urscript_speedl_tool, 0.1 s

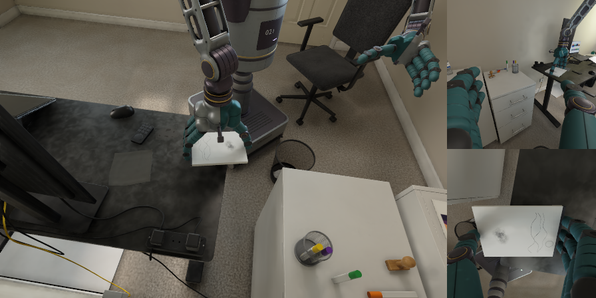R 2 692 517, 0 100 -1, -100 -1 -10, 202, tips 0 -123 230, 37 109 234, 0 109 235, -37 109 235. L 667 499 749, -61 7 -79, -79 -1 62, 202, tips 0 120 232, 37 -117 234, 0 -117 234, -37 -117 234. Camera 1494, 3 81 59, 100 -4 0

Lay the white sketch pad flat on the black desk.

speedl(in_tool([-0.069, 0.219, 0.005, -0.04, -0.01, 0.41]), a=5) # right
rq_move(16) # right
set_thumb([0.000, 0.000, 0.000]) # right
set_index([0.000, 0.000, 0.000]) # right
set_middle([0.000, 0.000, 0.000]) # right
set_ring([0.000, 0.000, 0.000]) # right
speedl(in_tool([0.000, 0.000, -0.001, 0.00, 0.00, 0.00]), a=5) # left
rq_move(0) # left
set_thumb([0.000, 0.000, 0.000]) # left
set_index([0.000, 0.000, 0.000]) # left
set_middle([0.000, 0.000, 0.000]) # left
set_ring([0.000, 0.000, 0.000]) # left
